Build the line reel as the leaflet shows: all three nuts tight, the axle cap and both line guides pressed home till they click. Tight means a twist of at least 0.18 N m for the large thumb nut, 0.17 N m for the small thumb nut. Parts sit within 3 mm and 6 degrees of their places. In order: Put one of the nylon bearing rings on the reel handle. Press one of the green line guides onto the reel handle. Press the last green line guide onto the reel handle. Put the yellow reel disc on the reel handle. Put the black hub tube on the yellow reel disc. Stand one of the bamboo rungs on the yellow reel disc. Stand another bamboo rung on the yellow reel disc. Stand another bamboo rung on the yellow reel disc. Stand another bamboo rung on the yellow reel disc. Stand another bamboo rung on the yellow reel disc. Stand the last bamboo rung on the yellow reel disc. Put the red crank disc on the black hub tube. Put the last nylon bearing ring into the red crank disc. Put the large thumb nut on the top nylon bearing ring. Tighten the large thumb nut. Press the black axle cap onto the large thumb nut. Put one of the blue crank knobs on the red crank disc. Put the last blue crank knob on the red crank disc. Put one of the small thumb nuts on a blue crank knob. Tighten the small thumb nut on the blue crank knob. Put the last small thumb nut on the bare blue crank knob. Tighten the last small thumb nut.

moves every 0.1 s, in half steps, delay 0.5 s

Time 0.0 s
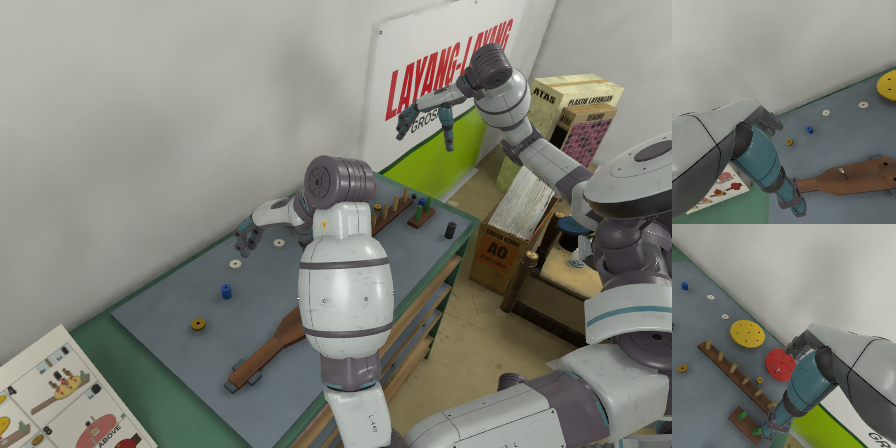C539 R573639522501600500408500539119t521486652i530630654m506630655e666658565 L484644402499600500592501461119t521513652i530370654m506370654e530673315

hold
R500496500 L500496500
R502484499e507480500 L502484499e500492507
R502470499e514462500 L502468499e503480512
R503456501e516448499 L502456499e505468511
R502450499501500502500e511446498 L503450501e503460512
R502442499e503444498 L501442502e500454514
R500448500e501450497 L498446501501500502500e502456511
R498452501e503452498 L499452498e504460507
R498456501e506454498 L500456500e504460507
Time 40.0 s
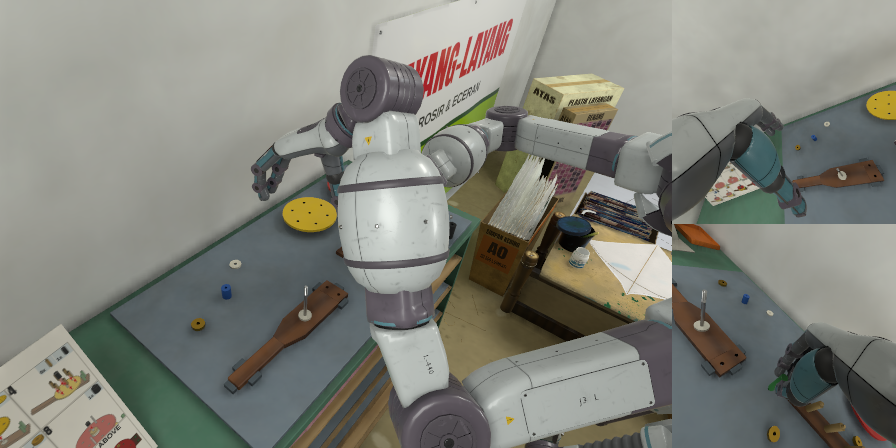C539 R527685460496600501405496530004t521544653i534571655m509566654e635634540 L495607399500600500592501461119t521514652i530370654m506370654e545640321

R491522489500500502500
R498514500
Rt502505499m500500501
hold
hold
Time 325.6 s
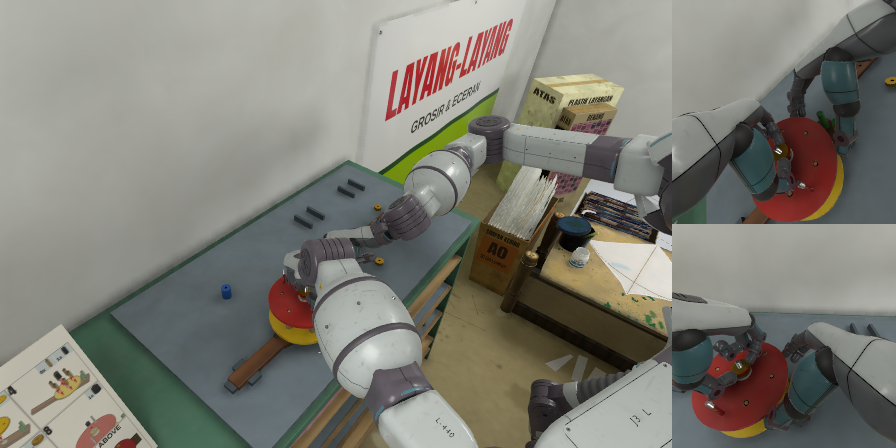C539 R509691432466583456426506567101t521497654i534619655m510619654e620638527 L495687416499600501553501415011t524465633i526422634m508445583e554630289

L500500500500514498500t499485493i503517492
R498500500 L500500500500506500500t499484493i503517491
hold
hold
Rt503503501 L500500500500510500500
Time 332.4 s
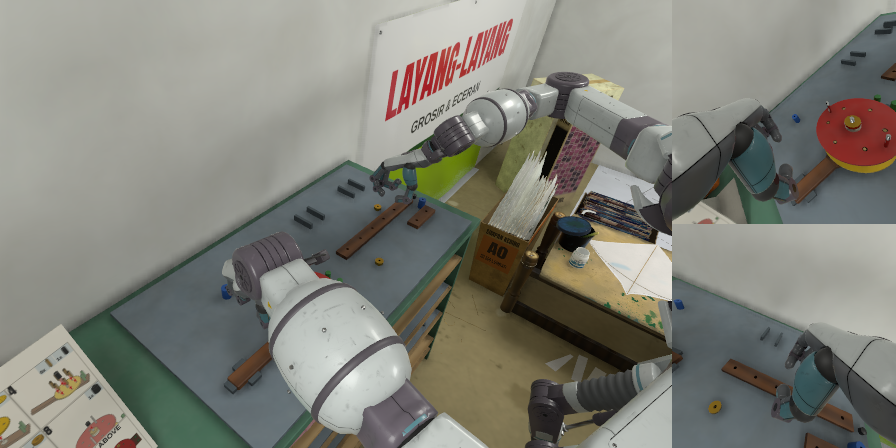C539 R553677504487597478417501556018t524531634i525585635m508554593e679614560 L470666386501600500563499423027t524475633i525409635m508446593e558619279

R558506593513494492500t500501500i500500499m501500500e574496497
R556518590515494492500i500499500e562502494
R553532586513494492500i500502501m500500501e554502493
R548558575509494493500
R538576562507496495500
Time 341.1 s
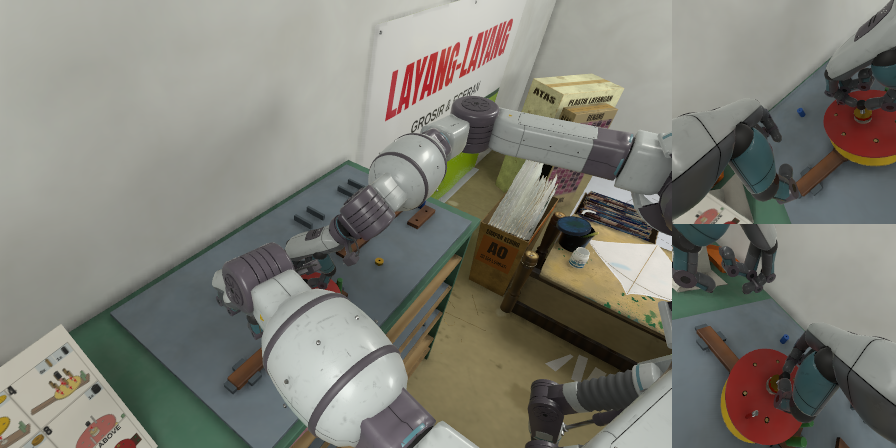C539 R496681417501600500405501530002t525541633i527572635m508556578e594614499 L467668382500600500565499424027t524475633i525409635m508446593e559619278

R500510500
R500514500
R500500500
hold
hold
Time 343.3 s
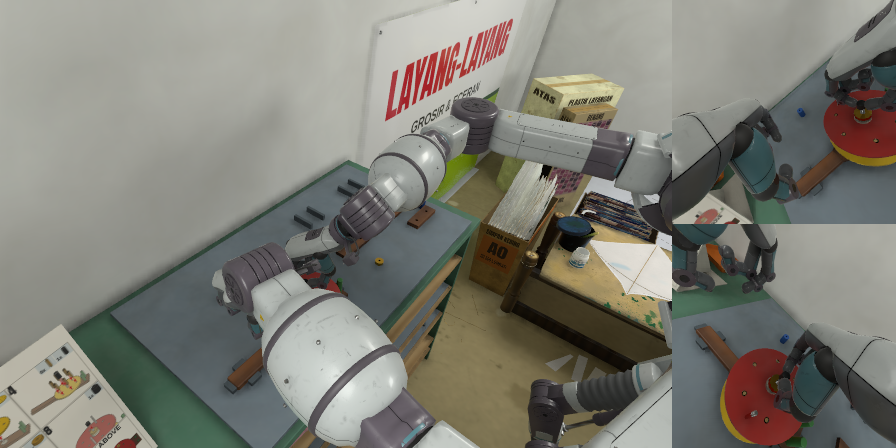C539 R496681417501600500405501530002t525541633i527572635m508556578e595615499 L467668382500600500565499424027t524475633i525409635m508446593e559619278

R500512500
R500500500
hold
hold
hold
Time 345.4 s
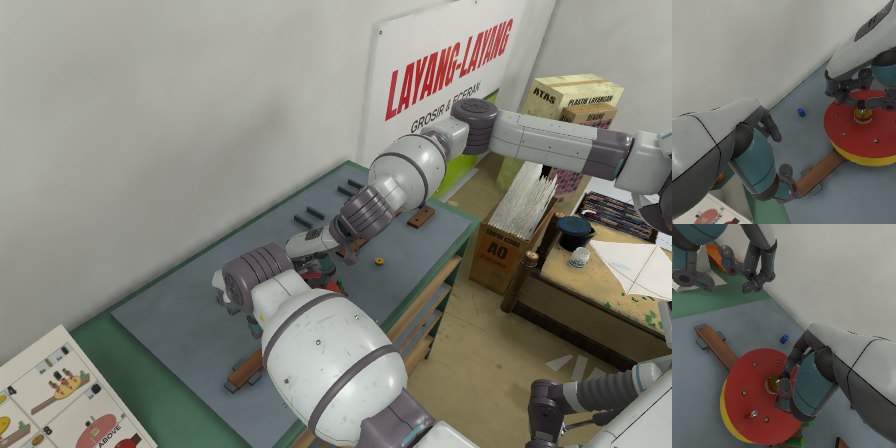C539 R496681417501600500405501530002t525541633i527572635m508556578e595616499 L467668382500600500565499424027t524475633i525409635m508446593e559619278

R500506500
R500510500
R500514500
R500498500
hold
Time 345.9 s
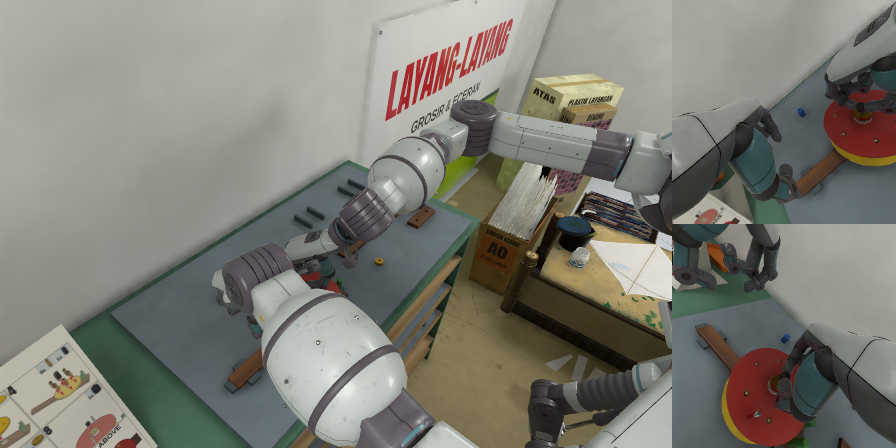C539 R496682417501600500405501530002t525541633i527572635m508556578e594617499 L467668382500600500565499424027t524475633i525409635m508446593e559619278

R500500500
hold
hold
hold
R500494500
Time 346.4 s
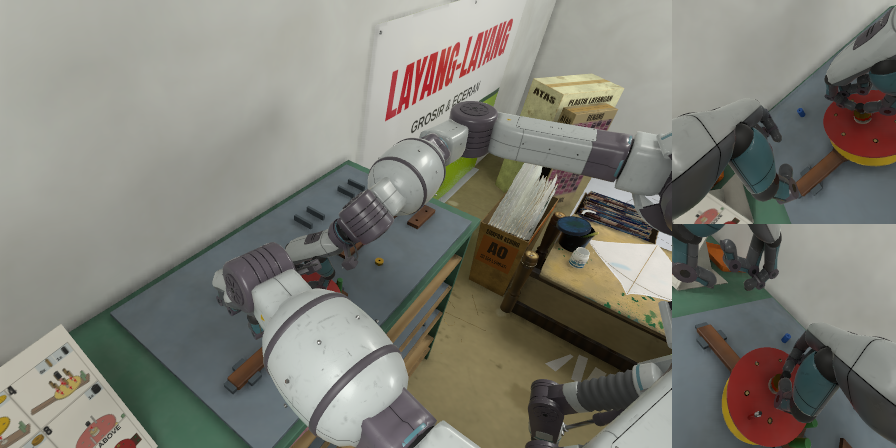C539 R496682417501600499405501530002t525541633i527572635m508556578e594617499 L467668382500600500565499424027t524475633i525409635m508446593e559619278

R500488500
hold
R500496500
hold
hold
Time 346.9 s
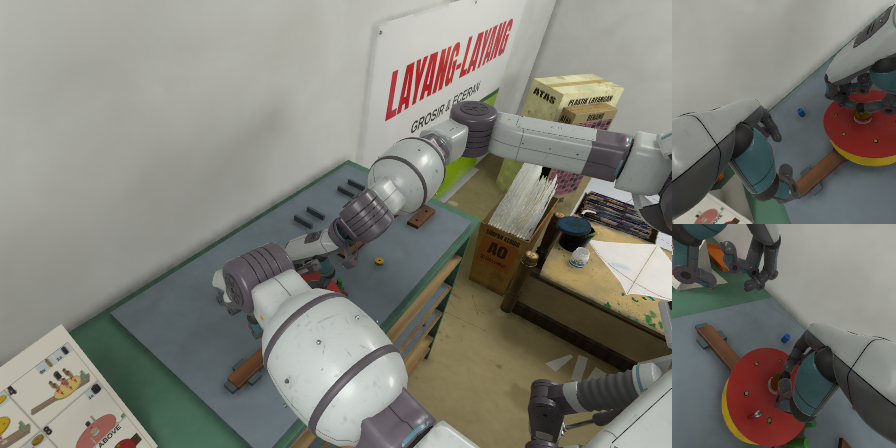C539 R496682417501600500405501530002t524541633i527572635m508556578e594617499 L467668382500600500565499424027t524475633i525409635m508446593e559619278

hold
R500502502
R503506506
R503508506
R502506504
R500504502
R500504500
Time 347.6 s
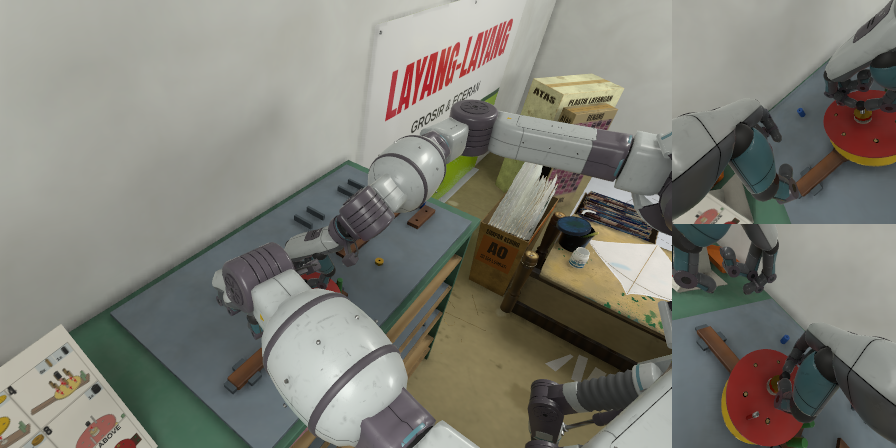C539 R496681417501600500405501530002t524541633i527572635m508556578e594616499 L467668382500600500565499424027t524475633i525409635m508446593e559619278

R500506500
R500508500
R500512500
R500500500
hold
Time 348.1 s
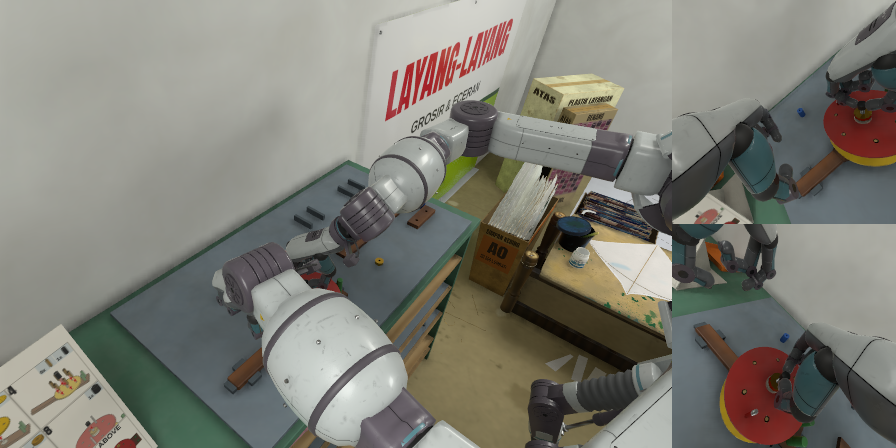C539 R496682418501600500405501530002t524541633i527572635m508556578e595617500 L467668382500600500565499424027t524475633i525409635m508446593e559619278

hold
hold
hold
hold
R500492500
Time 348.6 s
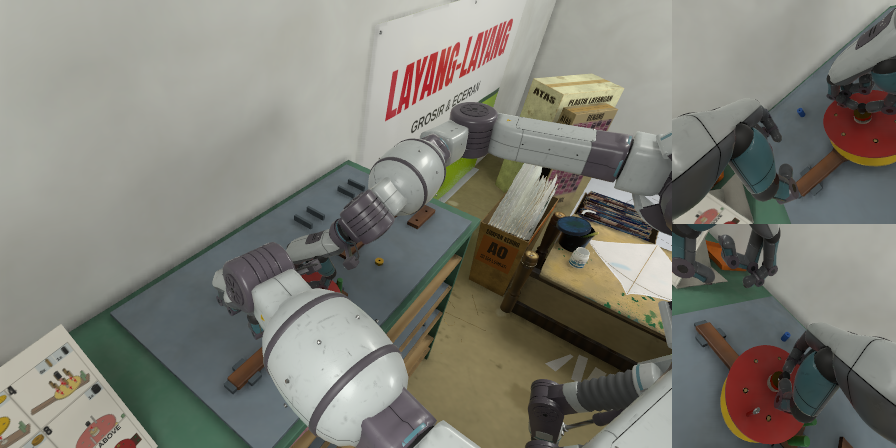C539 R496683418501600499405501530002t524541633i527571635m508556578e595618500 L467668382500600500565499424027t524475633i525409635m508446593e559619278

R500484500
R500486500i501496499
hold
hold
Rt500505498
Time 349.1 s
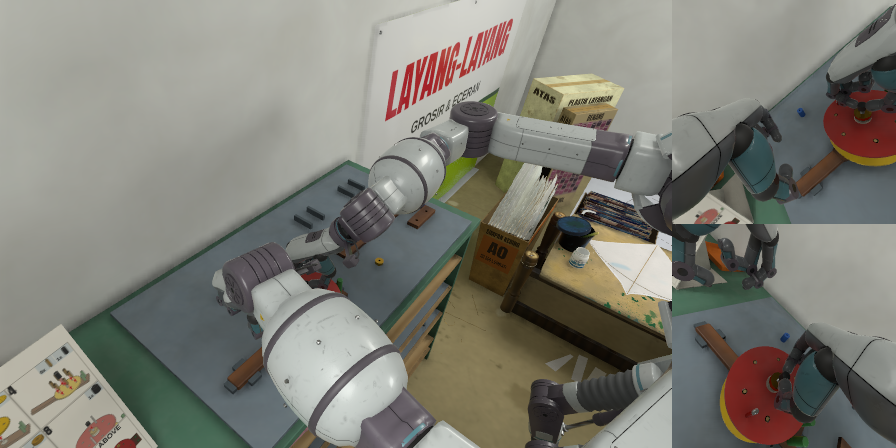C539 R496683418501600500405501530003t524541633i527571635m508556578e595618500 L467668382500600500565499424027t524475633i525409635m508446593e559619278

hold
hold
R500502500
R498506498
R498510498
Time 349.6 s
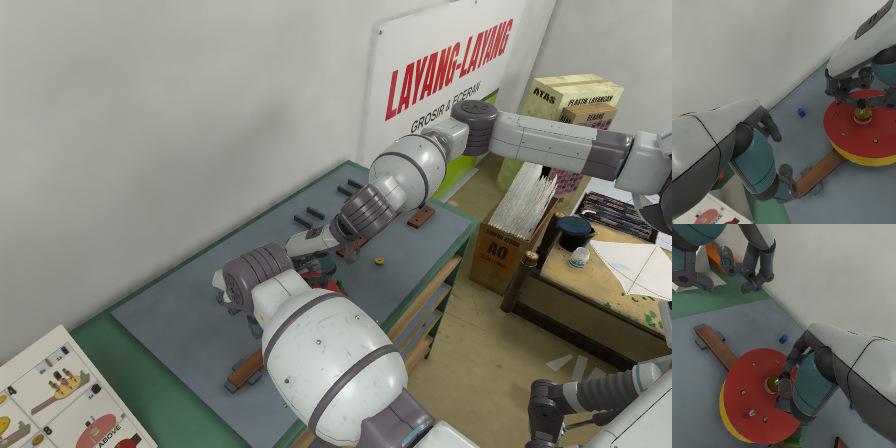C539 R496680418501600500405501530003t524541633i527572635m508556578e595617500 L467668382500600500565499424027t524475633i525409635m508446593e559619278

R498508498
R500506500
R500504500
R500504502
R500508500
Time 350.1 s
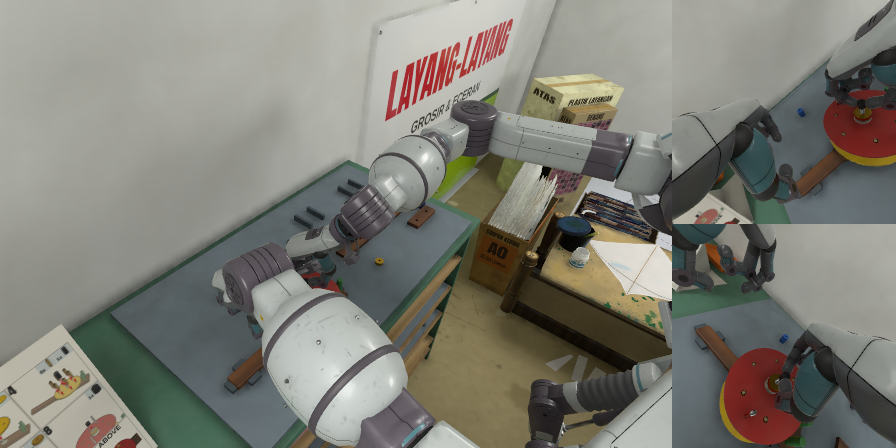C539 R496681418501600500405501530003t524541633i527572635m508556578e595617500 L467668382500600500565499424027t524475633i525409635m508446593e559619278

R500512500t502505498i501495497
R500500500
hold
R498492500
Ri500495498
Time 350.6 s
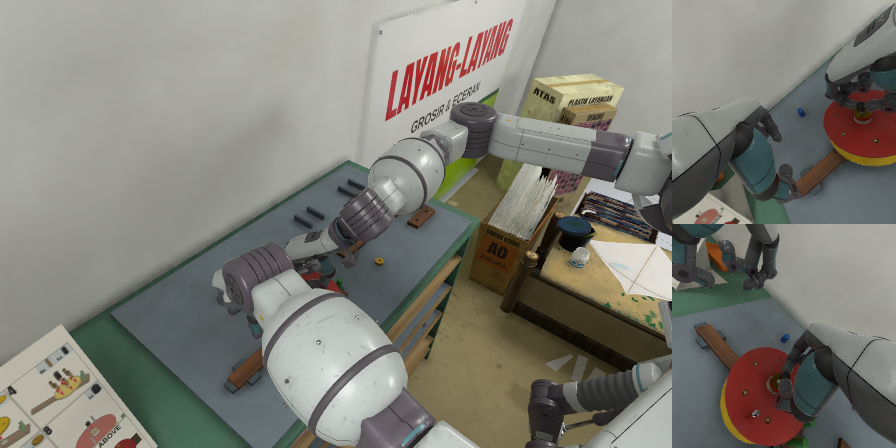C539 R496682417501600500405501530002t524541633i527572635m508556578e595618499 L467668382500600500565499424027t524475633i525409635m508446593e559619278

hold
hold
R500494500
R500488500
R500490500
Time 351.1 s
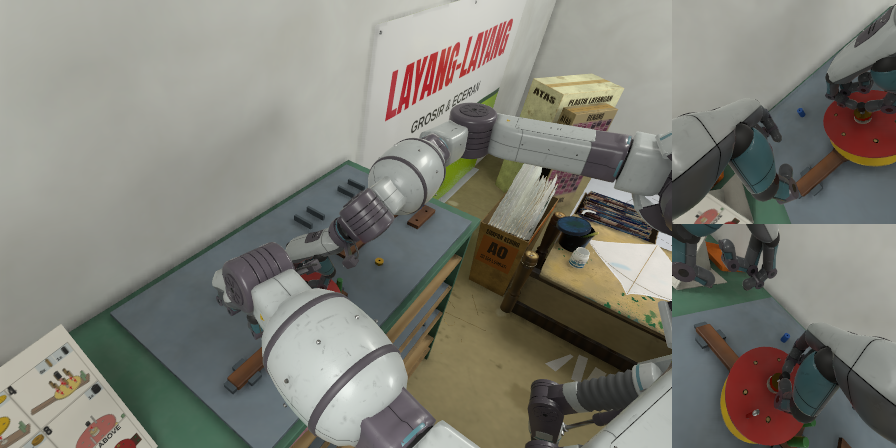C539 R496683418501600500405501530003t524541633i528572635m508556578e595619499 L467668382500600500565499424027t524475633i525409635m508446593e559619278

hold
hold
hold
hold
R502502500
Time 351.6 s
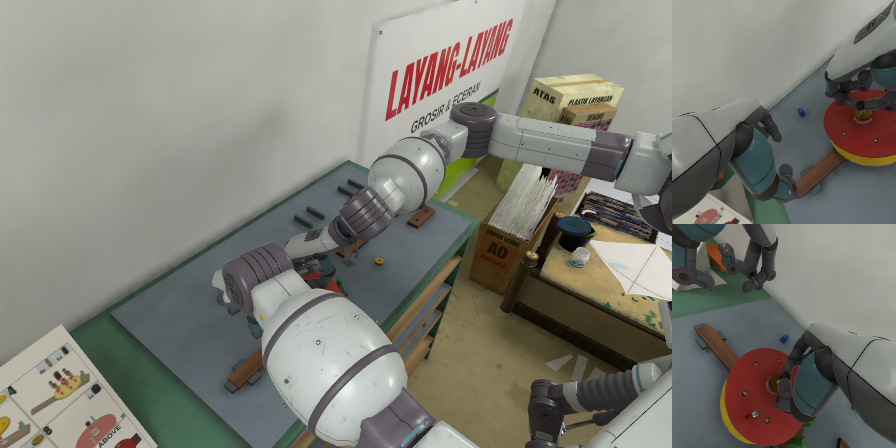C539 R496681417501600499405501530003t525541633i527572635m508556578e595618499 L467668382500600500565499424027t524475633i525409635m508446593e559619278

R504504499
R506508499
R504508499
R502506500
R500504500
R500504500
R500508500
R500514500
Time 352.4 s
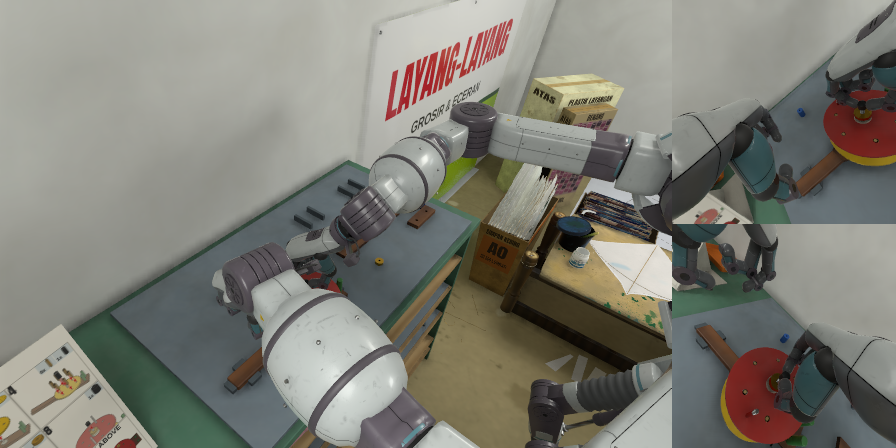C539 R496681417501600500405501530003t525541633i527572635m508556578e595618500 L467668382500600500565499424027t524475633i525409635m508446593e559619278

R500500500
hold
hold
hold
hold
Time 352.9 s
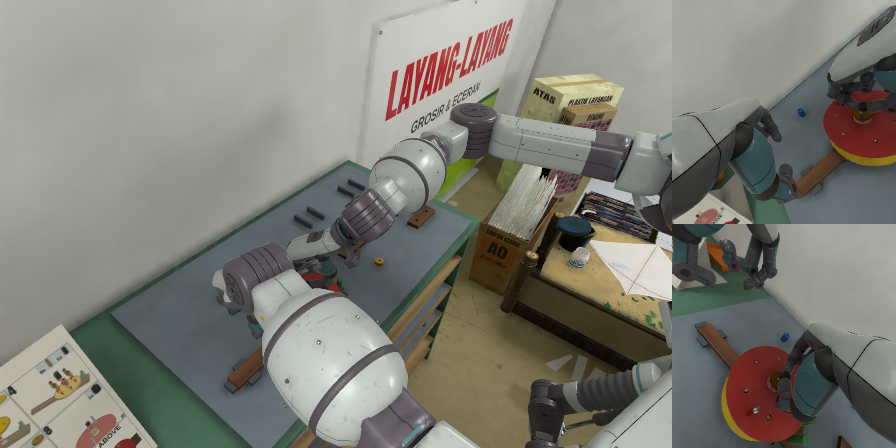C539 R497682417501600499405501530003t525541633i527571635m508556578e595619500 L467668382500600500565499424027t524475633i525409635m508446593e559619278

hold
R500492500t500504499i500497499
R500486500t500502499i500498499m500500502
Rm500499503
Rm500499504
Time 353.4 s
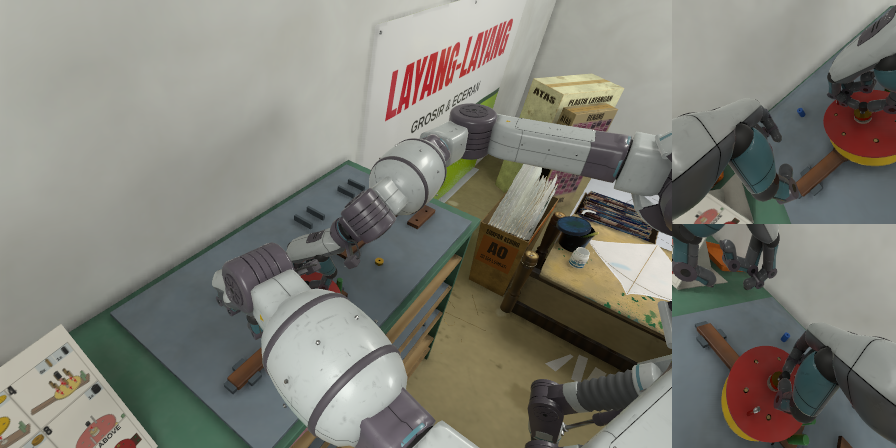C539 R497682417501600499405501530003t525541633i527571635m508556578e595619500 L467668382500600500565499424027t524475633i525409635m508446593e559619278

hold
hold
hold
R498500498
R496504499
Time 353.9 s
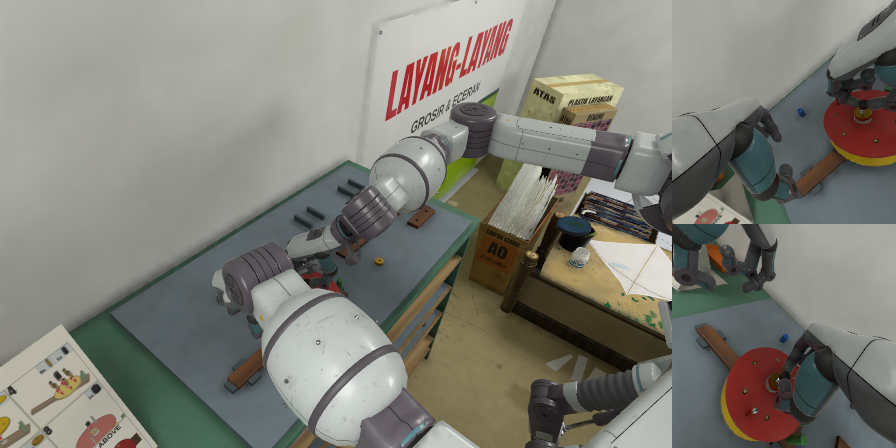C539 R497681417501600500405501530003t524540633i527572635m508555580e595618500 L467668382500600500565499424027t524475633i525409635m508446593e559619278

R496508501
R496508502m500500501
R498506500
R500506500
R500506500
R500508500
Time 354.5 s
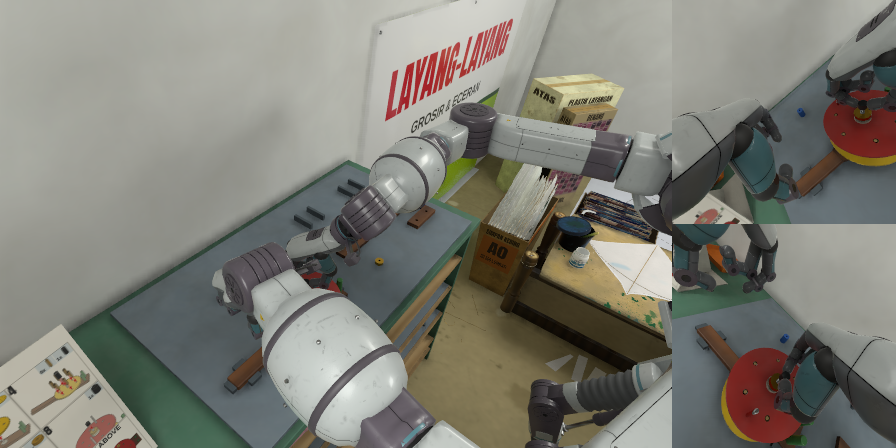C539 R496681417501600500405501530003t524540633i527572635m508555582e595619499 L467668382500600500565499424027t524475633i525409635m508446593e559619278

R500512500
R500512502t501503500
hold
R500498500
hold
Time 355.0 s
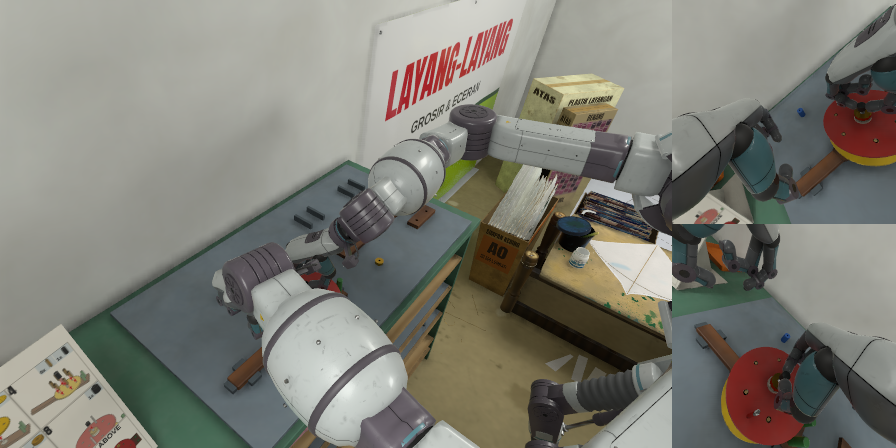C539 R496682417501600499405501530003t524540633i527572635m508555583e595620499 L467668382500600500565499424027t524475633i525409635m508446593e559619278

hold
hold
hold
hold
Rt501504498m500500501
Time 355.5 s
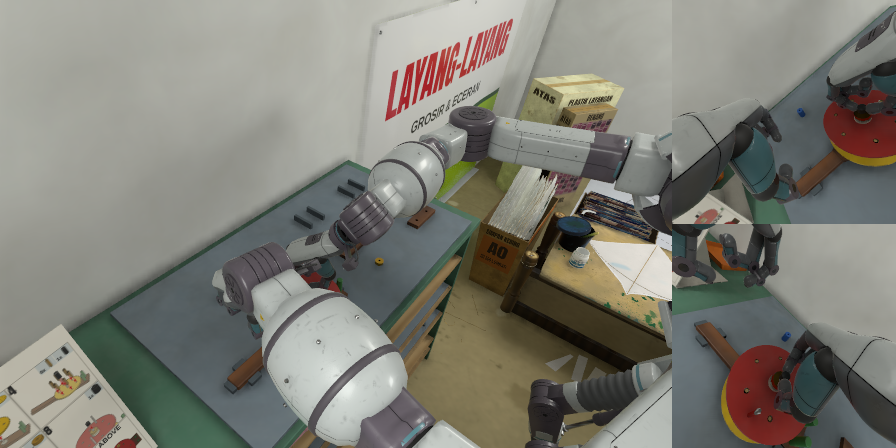C539 R496684417501600499405501530003t524540634i527572635m508555583e595621499 L467668382500600500565499424027t524475633i525409635m508446593e559619278

R498504500t501506497i501495497m500500499
R498506500t501507497m500501497
R500506500i501494497
R500506498t501508497i501493497m500501497
R498508498t501510497i501492497
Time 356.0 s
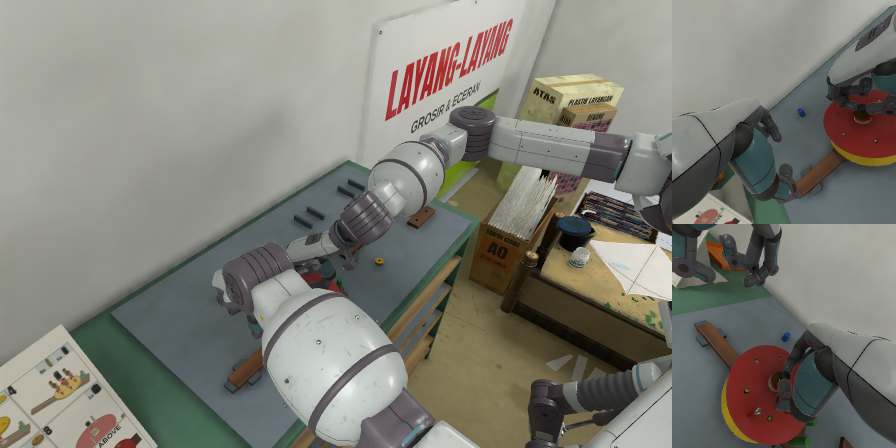C539 R496684417501600499405501530003t525540634i527572635m508555583e595621499 L467668382500600500565499424027t524475633i525409635m508446593e559619278

R498510500t502511496i502491496
Rt503512495i502490495
Rt503513495i502489495m500500499
Rt503514495
Ri502489495
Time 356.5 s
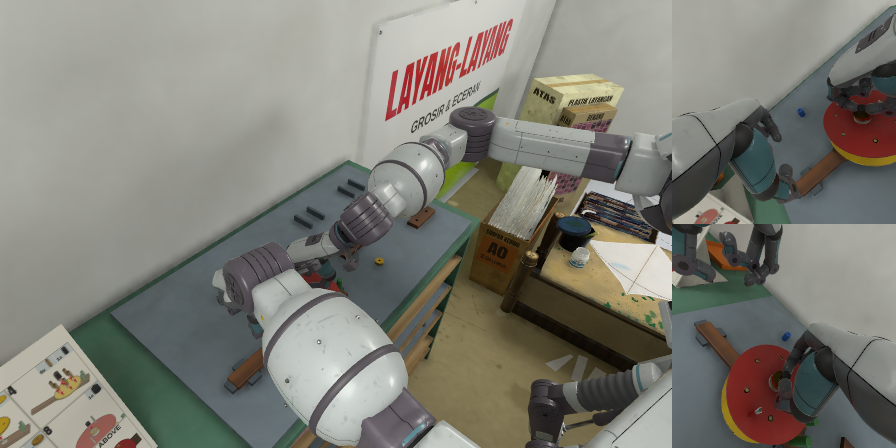C539 R496685417501600499405501530002t524541633i527571634m508556580e595621499 L467668382500600500565499424027t524475633i525409635m508446593e559619278

hold
R498508498
R498510498
hold
hold
R498510500t504515494i502487494
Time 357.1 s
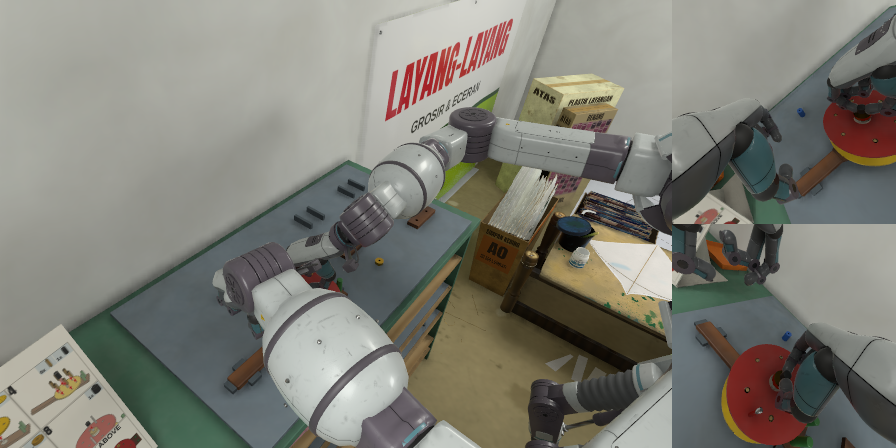C539 R496685417501600499405501530001t523542632i527570634m509556579e595622499 L467668382500600500565499424027t524475633i525409635m508446593e559619278

R498512500t504516493i502486493
R498514500
R500514498t505517493
R498516498
R498514498
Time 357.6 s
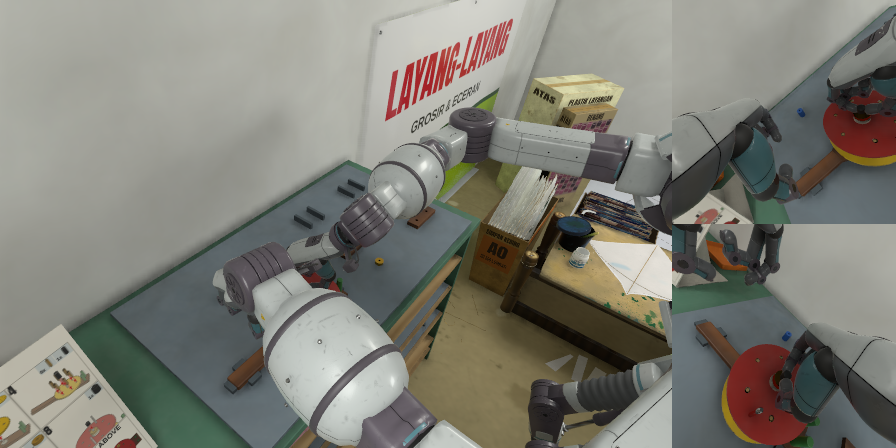C539 R496685417500600499405501530001t523542632i528570634m509556579e595622499 L467668382500600500565499424027t524475633i525409635m508446593e559619278

hold
hold
R498508498
R498502498
hold
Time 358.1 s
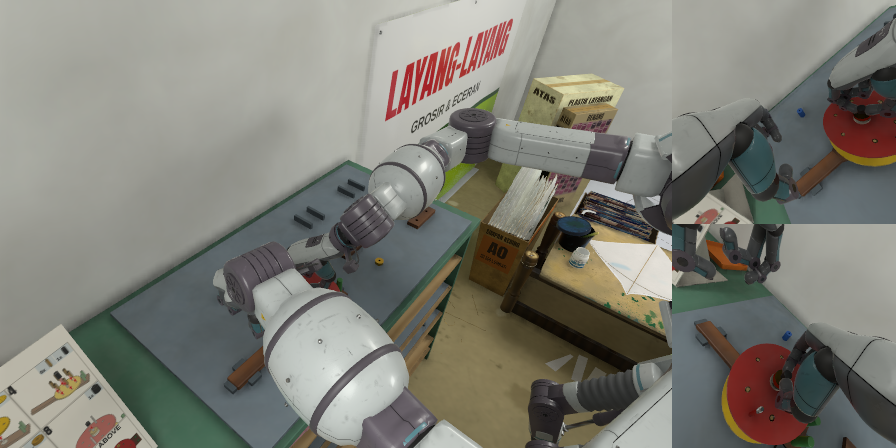C539 R496686418500600499405500530001t524542632i527570633m509556579e595622499 L467667382500600500565500424027t524475633i525409635m508446593e559619278

hold
hold
R498502500500500500500
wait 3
R500500500
hold
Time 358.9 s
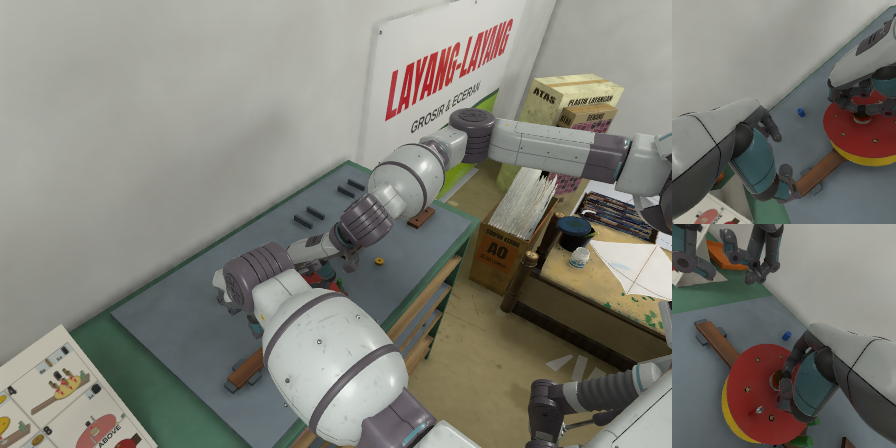C539 R496685418501600499405501530001t524542632i527570634m509556579e595622499 L467668382500600500565499424027t524475633i525409635m508446593e559619278

R498502500
hold
R500500500
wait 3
Rt503514494i502489494
R498502498t501505498i501495498
R498504498t500499500i500499500
R498506498i500501500
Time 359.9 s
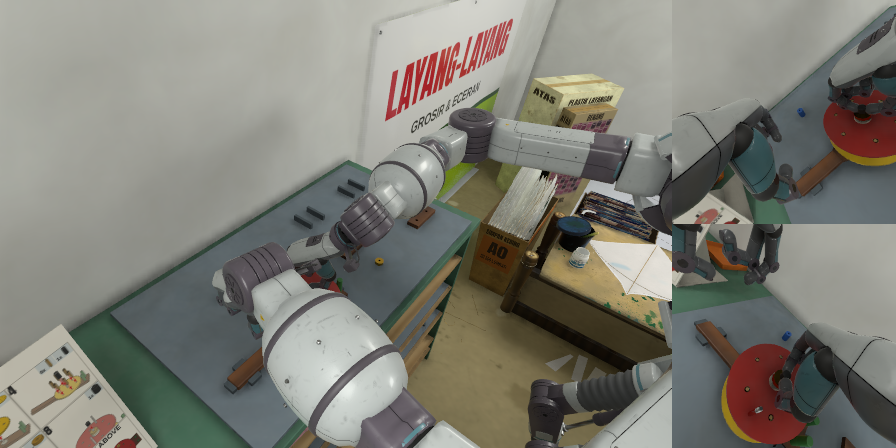C539 R496685418500600499404501530001t524542633i527570634m509556579e595622500 L467668382500600500565499424027t524475633i525409635m508446593e559619278

Rt501500500
Rt501500500i500501500
Rt501498500i500503500
Rt501494500i499509500m500499503
Rt500491500i498513500m500500507
Rt500492500i498513500m500500507
Rt500497500i499507500m500500507
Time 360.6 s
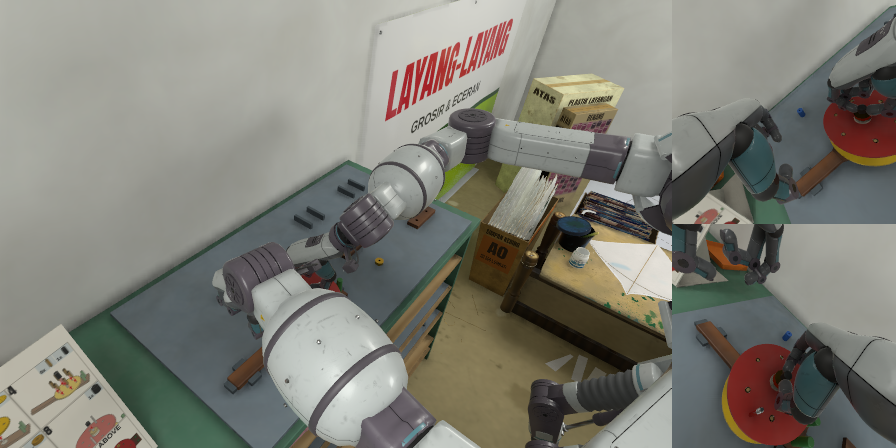C539 R496686417500600499405501530004t523540633i527572635m509556579e595622499 L467668382500600500565499424027t524475633i525409635m508446593e559619278

Ri500500501m500500506
Rt500502501i500497501m500499506
Rt500502500
Rt500502500i500498500m500499503
hold
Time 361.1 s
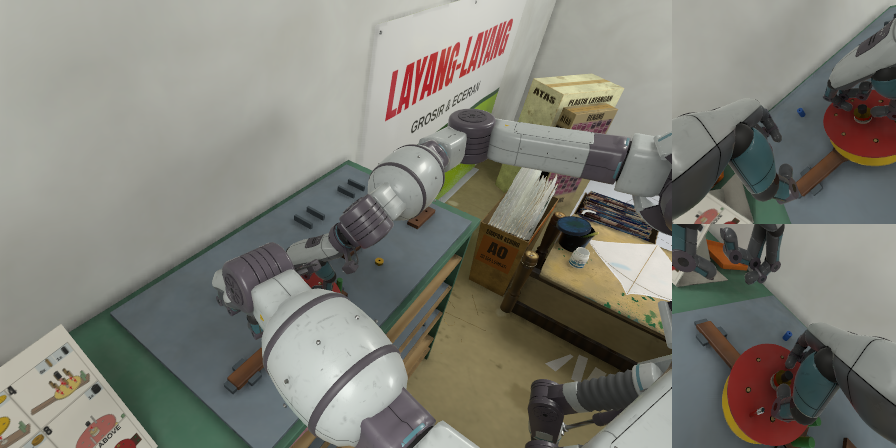C539 R496686417501600499405501530020t524531633i525586634m509556585e595622499 L467668382500600500565499424027t524475633i525409635m508446593e559619278

hold
Rt500501500
hold
Rt500502500
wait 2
Lt500500501i500499502m500500501
Lt500505508i500492511m499499511
Lt501518518i502478519m498485539
Rt500502499 Lt501530518i506468516m499459555
Lt498531510i505475507m501435546
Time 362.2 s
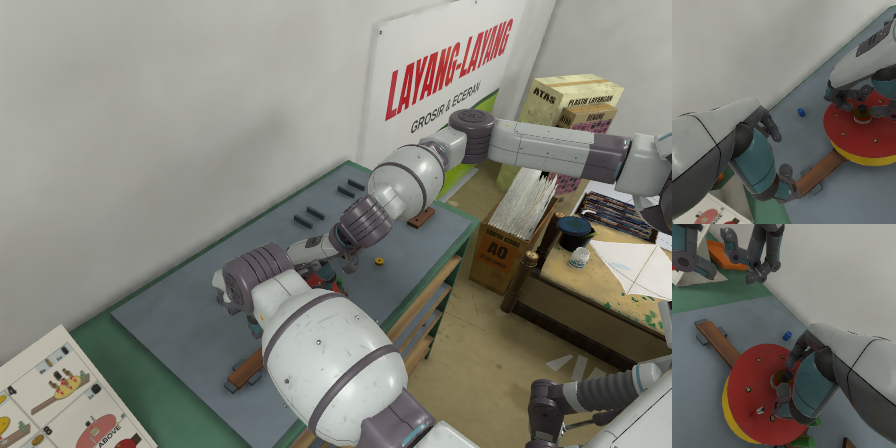C539 R496686417501600499405501530015t524533634i526583635m508554593e595622499 L467668382500600500565499424027t524475633i525409635m508446593e559619278

Li507489501m502441524
Lt497509499i504495499m502462505
Lt498504499i503496499m501483500
hold
hold
hold
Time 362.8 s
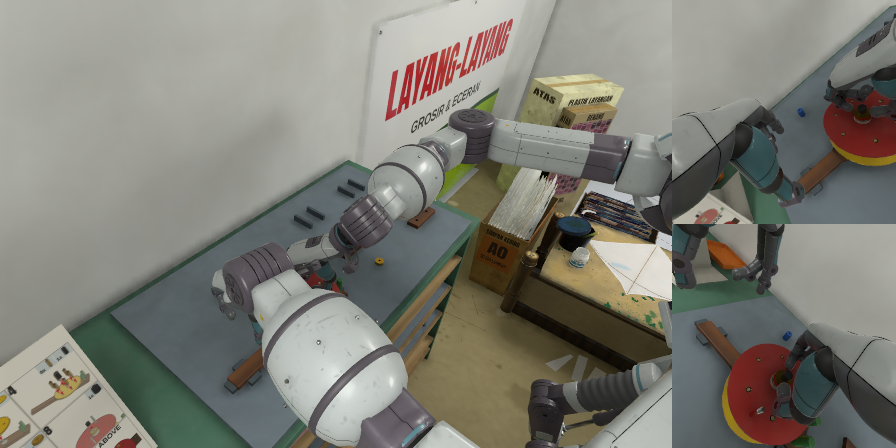C539 R496686417501600499405501530015t524533633i526583635m508554593e595622499 L467668382500600500565499424091t525503653i529376655m507409649e559619278

R498484500 L494500515t500493501i500507501m500504500
R500466502 L488500530500502500500t500489501i500511501m500507500
R507444509 L481498545500504500500t500487501i500512501m500510500
R516430518t500499500e506458519 L480498551500504500500t500488500i500511500m500511500
R531428536500502500500e519456538 L478496553500504500500t500489500i500510500m500511500
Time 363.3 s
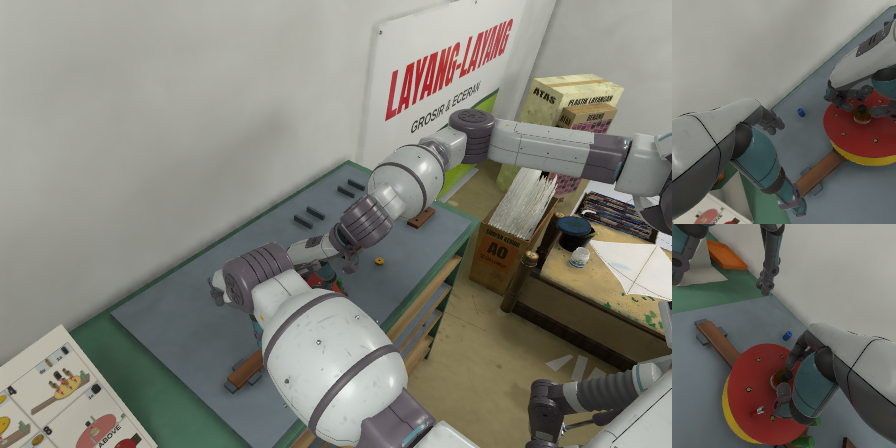C539 R496686417500600499405501530015t524533633i526583635m508554593e595622499 L467668382500600500565499424119t521513652i533370653m509370655e559619278

R547440555500506498500e533466556 L480496551500504502500t500489500i500511500m500511500
R561462569500508498500e547480571 L480496551500504502500t500489500i500511500m500511500
R566474574500508500500e551486570 L478496551500504502500t500489500i500511500m500511500
R568490576500508498500e557492571 L476496551500504500500t500490500i500511500m500511500
R568498576500508498500e561498571 L478500551500504500500t500490500i500511500m500511500
